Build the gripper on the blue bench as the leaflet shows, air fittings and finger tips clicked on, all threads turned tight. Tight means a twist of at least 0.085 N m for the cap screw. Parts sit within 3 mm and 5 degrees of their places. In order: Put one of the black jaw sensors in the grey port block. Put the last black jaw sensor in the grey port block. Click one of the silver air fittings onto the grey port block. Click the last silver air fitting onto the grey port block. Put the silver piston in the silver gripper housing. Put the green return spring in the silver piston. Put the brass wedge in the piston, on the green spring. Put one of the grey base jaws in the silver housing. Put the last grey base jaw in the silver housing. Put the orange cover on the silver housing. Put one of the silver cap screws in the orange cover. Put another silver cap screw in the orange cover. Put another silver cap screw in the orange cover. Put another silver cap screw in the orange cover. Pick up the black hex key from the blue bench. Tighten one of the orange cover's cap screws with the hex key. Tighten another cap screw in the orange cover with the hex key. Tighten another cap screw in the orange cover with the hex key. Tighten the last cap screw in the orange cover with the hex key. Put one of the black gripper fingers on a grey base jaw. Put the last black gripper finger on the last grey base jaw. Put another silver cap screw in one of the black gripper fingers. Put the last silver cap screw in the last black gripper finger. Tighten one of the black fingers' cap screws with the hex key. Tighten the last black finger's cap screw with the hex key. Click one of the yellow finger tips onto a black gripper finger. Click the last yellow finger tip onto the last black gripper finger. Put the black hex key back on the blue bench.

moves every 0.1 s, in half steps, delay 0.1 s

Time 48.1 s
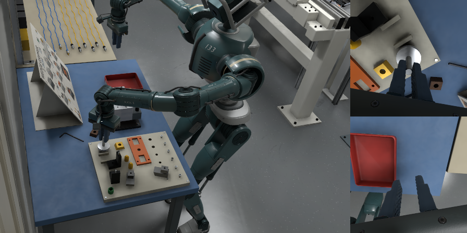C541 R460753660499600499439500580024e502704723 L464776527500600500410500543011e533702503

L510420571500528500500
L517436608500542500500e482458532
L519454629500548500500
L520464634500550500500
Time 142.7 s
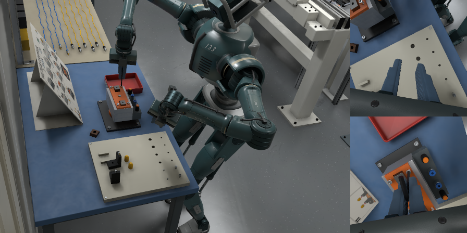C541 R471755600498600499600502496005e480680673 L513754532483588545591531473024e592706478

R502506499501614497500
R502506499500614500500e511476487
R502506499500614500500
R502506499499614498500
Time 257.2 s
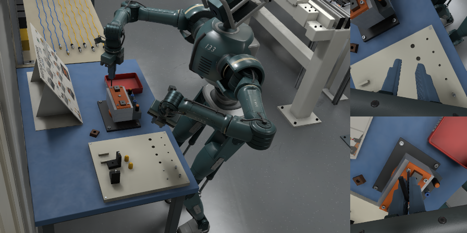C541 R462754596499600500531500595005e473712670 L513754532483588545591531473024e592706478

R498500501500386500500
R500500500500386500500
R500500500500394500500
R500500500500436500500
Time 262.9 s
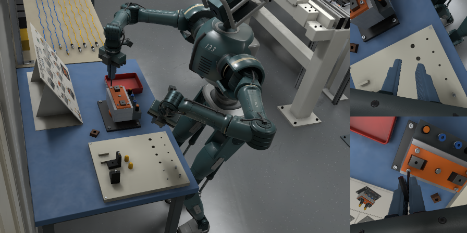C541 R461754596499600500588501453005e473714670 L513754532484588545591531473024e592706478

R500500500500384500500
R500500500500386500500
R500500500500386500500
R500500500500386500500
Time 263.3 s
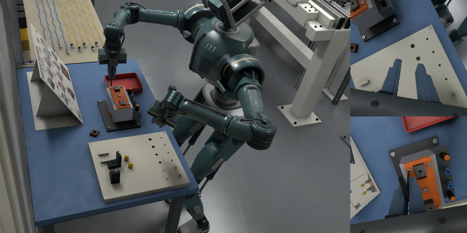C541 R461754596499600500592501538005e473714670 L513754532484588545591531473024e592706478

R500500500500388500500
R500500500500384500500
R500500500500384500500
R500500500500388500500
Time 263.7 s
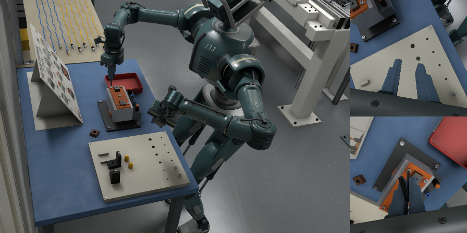C541 R461754596499600500530500595005e473713670 L513754532484588545591531473024e592706478

R500500500500386500500
R500500500500386500500
R500500500500394500500
R500500500500434500500
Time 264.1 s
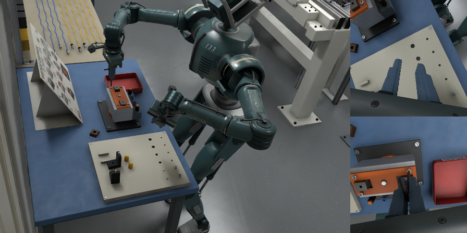C541 R461754596499600500446500584005e473713670 L513754532484588545591531473024e592706478

hold
hold
R500500500500500500500
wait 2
R500504500
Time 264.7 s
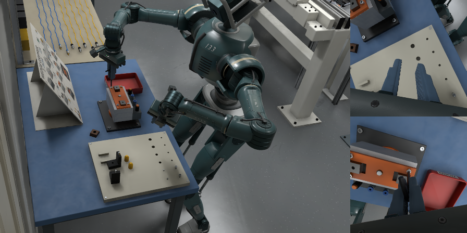C541 R461754596499600500424500565005e473713670 L513754532484588545591531473024e592706478

R500508500
R501512502
R501514502500506500500
R500508500500546500500
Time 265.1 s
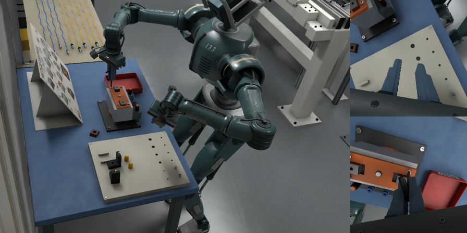C541 R461756597499600500425500566005e473714670 L513754532484588545591531473024e592706478

R500506500500588500500
R500504500500606500500
R500504500500608500500e500498500
R500504500500610500500
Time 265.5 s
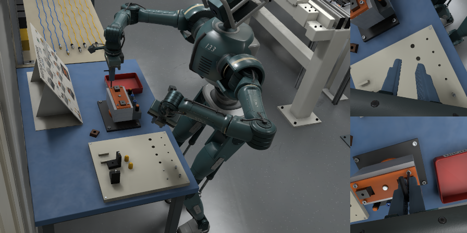C541 R461757597499600500479500598005e473715670 L514754532483588545591531473024e592706478

R500504500499610498500
R500504500499610498500
R500504500500610500500
R500504500502610499500
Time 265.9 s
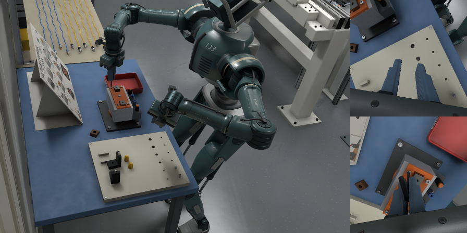C541 R461757597499600500558501582005e473714670 L514754532484588545591531473024e592706478

R500504500502610499500
R500504500500610500500
R500504500500612500500
R500504500499612498500
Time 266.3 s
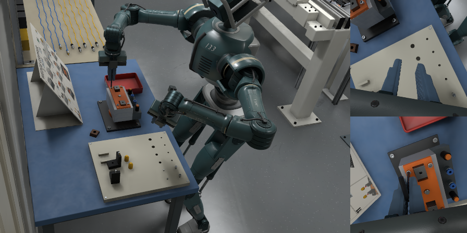C541 R461757596499600500599501513005e473715670 L514754532483588545591531473024e592706478

R500504500500610500500
R500504500500610500500
R499504498500610500500
R499504498500610500500
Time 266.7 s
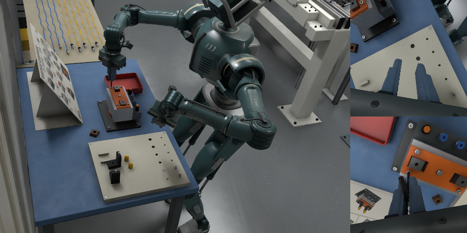C541 R461757596499600500576501435005e473716670 L514754532483588545591531473024e592706478

R499504498500610500500
R499504498500610500500
R500504500499610498500
R500504500499610498500e499492503
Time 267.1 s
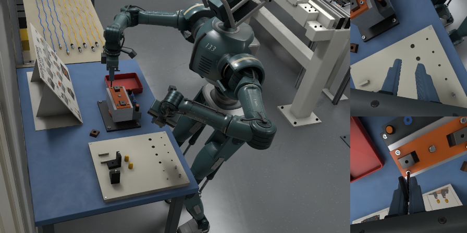C541 R461757596499600500503500400005e474717669 L514754532483588545591531473024e592706478

R500504500500610500500e498476505
R500504500500610500500
R499504498500610500500
R499504498500610500500
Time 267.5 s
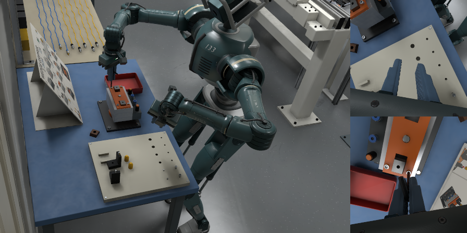C541 R461757597499600500428499430005e473714670 L514754532483588545591531473024e592707478

R500504500500602500500
R500504500500564500500
R500504500499526498500
hold
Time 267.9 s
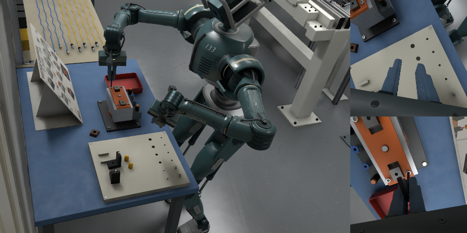C541 R461757597499600499402499481005e473715670 L514754532483588545591531473024e592706478

hold
R500500500502488499500 L496490488498498496500
R500494500502478499500 L487482475494490492500
R500478500500482500500 L457498459485472483500
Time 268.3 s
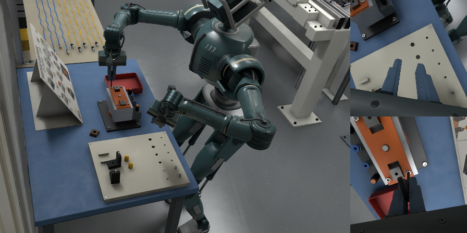C541 R461757597499600500403499476005e473715670 L513753530484588544592529474024e592706478

R499458503500486500500 L424522445476456472500e412472507
R500452518500460500500e503454514 L404540435469442466500e381470518
R498452535500426500500e504454534 L395552431463436467500e374474531
R498462548500404500500e510460549 L405558439463440476500
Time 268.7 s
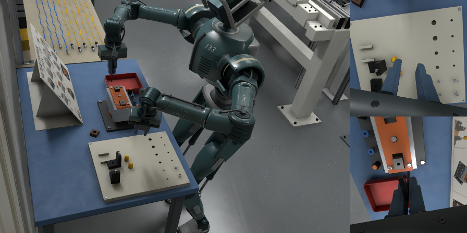C541 R461748599499600500413499452005e473709671 L496758517493597522600506506024e574701480

R501472554500392500500e511474553 L417558448467446483500
R501478554500386500500e512488550 L447550467478464491500
R498484553500386500500e512498545 L477540485489484497500
R501484554500386500500e515492546 L495522494
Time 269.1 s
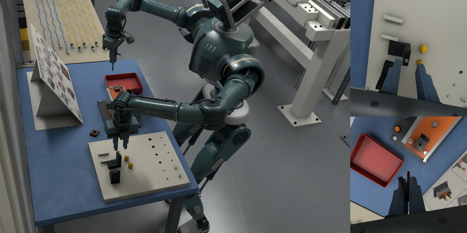C541 R461742611499600499476499403005e476703682 L481770508500600501593499538024e553700488

R501486554502386499500e518484547 L499506498
R499488555500386500500e518490545
R499488555500386500500
R498488553500386500500
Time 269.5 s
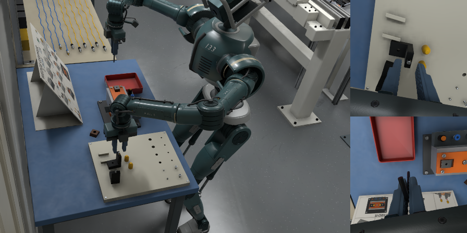C541 R461739623500600500558500419005e479702693 L481771508500600500592499538024e552701488

R498490553500386500500
R500490552500388500500
R500490552501386502500e526492541
R499490555503386501500e528488542
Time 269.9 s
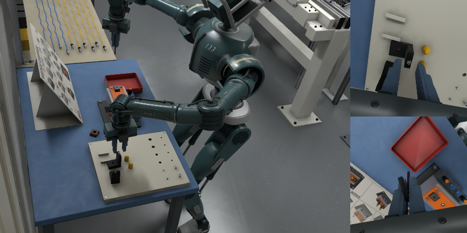C541 R461737634499600499600501491005e484704702 L481771508500600500592500538024e552701488

R499492555502386499500e527498540
R498494553501386497500e526506538
R498494553500386500500e526508534
R500496552500388500500e529508535 L500502500
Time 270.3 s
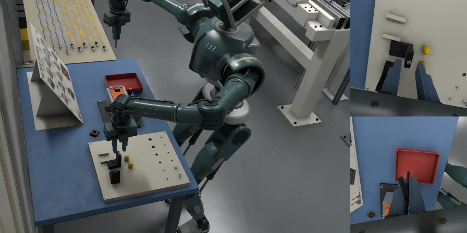C541 R460735646499600500571501570005e490703711 L481771508500600501592500538024e552701488

R500498552500388500500
R500506547500396500500
R499516541502410499500
R499526528502442499500
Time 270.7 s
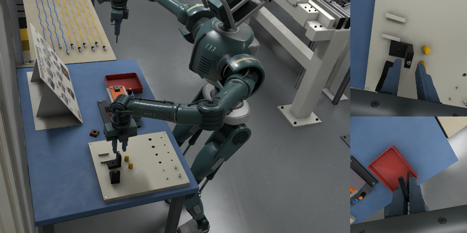C541 R460736658499600499498501600005e496705718 L481771508500600501592500538024e552701488

R499530512501472502500
R501520502
R500506500500498500500
hold
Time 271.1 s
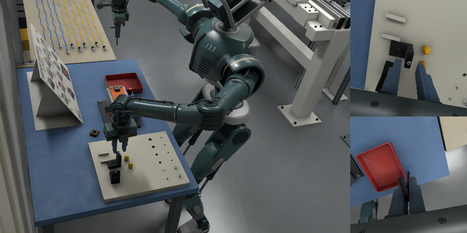C541 R460740660499600500478500598005e499707721 L481771508500600501592500538024e552701488

hold
L499508503
L499516503500498500500
L498526501
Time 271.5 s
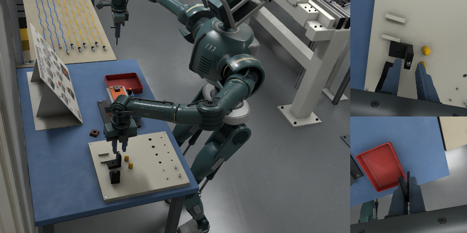C541 R460740660499600500478500598005e499707721 L481773508500600501592500538024e551701488

L500532500
L502536499
L500534500
L500524500
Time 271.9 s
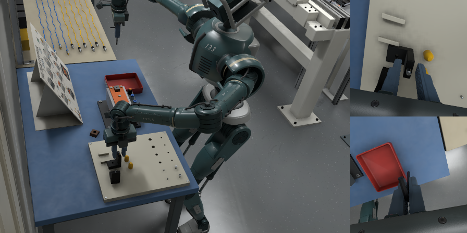C541 R460740660499600500478500598005e499707721 L480780508500600501592500539024e550704488

L500512500500500500476
hold
hold
hold
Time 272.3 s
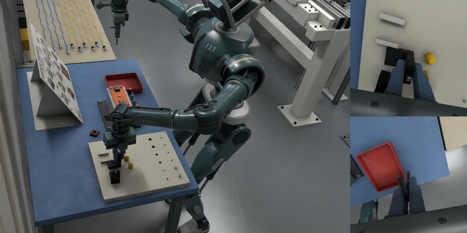C541 R460740660499600500478500598005e499707721 L480782508500600501592499539012e550706489

hold
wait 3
L500482500
L499460503500502500500
L498438517500510500500
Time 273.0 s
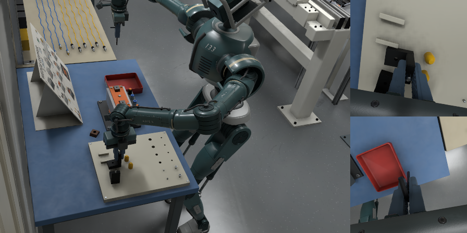C541 R460740660499600500478500598005e499707721 L480781508501600500592499539011e550705488

L496426536500520500500
L490428573500540500500e481460519
L487440606500558500500
L486454622500566500500
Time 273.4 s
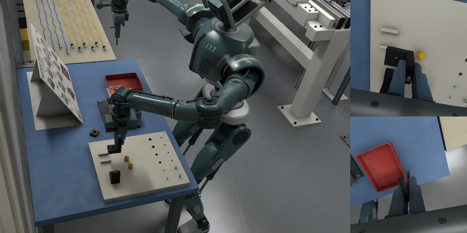C541 R460740660499600500478500598005e499707721 L479766517500600501597500523011e549699490

L485462627500570500500
L484466625500570500500e442478557
L485468627500570500500
L485472627500570500500
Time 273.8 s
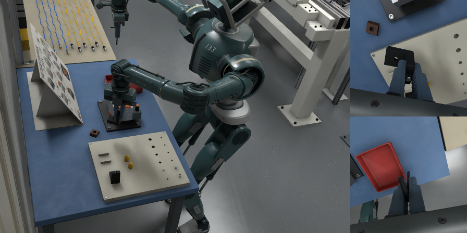C541 R460740660499600500478500598005e499707721 L476757544500600500596500470011e537694501

L485476627502570499500
L485478629503572501500e446494584
L486482626501570502500e452492590
L487494610501560502500e460502584
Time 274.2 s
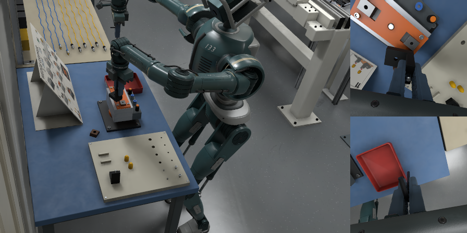C541 R460740660499600500478500598005e499707721 L473752573501600500566499425011e524693518

L490512586501548502500e471510567
L493524548501528502500
L498528517502510499500
L499520503502502499500
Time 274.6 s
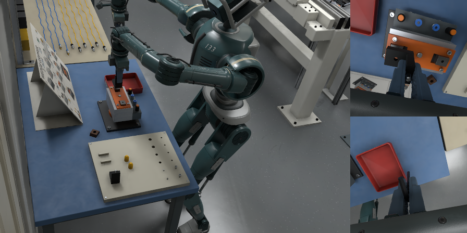C541 R460740660499600500478500598005e499707721 L471753592500600500535500406011e517694533

hold
hold
hold
L504502495504500512500
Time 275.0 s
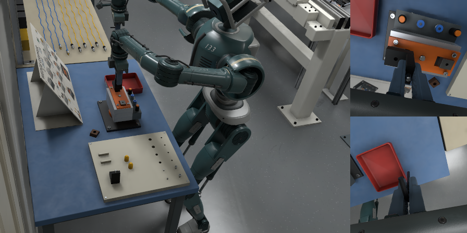C541 R460740660499600500478500598005e499707721 L471756592500600500534500406011e517696533

L511504495508500520500
L511504495509500518500
L505506497508500512500
L503508501
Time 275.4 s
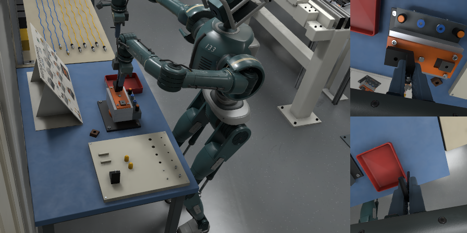C541 R460740660499600500478500598005e499707721 L472757591488599506534509406011e519695526

L501508502501500502500
L495504503
L491502505
L493500504496500493500
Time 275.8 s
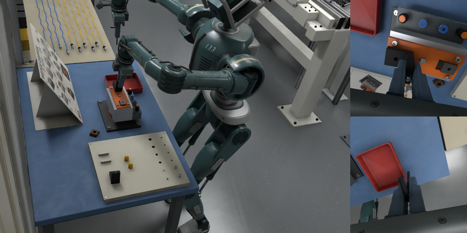C541 R460740660499600500478500598005e499707721 L472758592487599507534511406011e520696525

L495500503493500486500
L495502503491500482500
L495504503492500484500
L500506500495500491500
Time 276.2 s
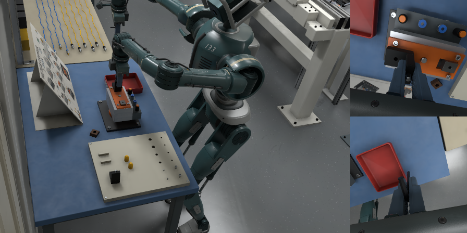C541 R460740660499600500478500598005e499707721 L471759592498600501534502406011e517697531

L504506498
hold
hold
hold
L501504497499500498510
